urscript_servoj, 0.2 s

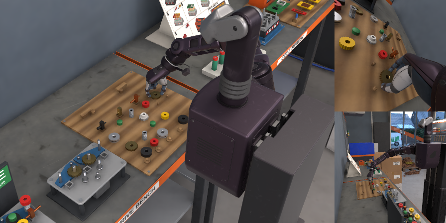R joints 70 61 -102 66 135 -41 -76, 511 -341 900, 1 0 -100, 60 80 0, 22, tips 12 15 104, 12 62 105, 5 37 61, -8 34 54, -18 33 49. Torso joints 762. Base. Camera -275 717 1990, 42 -61 -67, -81 -59 3
servoj([1.2269, 1.0596, -1.7723, 1.1533, 2.3615, -0.7116, -1.3224])
rq_move(186)
set_thumb([0.012, 0.015, 0.104])
set_index([0.012, 0.062, 0.105])
set_middle([0.005, 0.037, 0.061])
set_ring([-0.008, 0.034, 0.054])
set_little([-0.018, 0.033, 0.049])
set_torso([0.762])
set_base([0.000, 0.000, 0.0000])

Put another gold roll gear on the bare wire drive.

servoj([1.2517, 1.0753, -1.7797, 1.1780, 2.3407, -0.7200, -1.2939])
rq_move(233)
set_thumb([0.014, 0.027, 0.103])
set_index([0.014, 0.050, 0.103])
set_middle([0.005, 0.037, 0.058])
set_ring([-0.008, 0.034, 0.052])
set_little([-0.017, 0.033, 0.048])
set_base([0.000, 0.000, -0.0002])
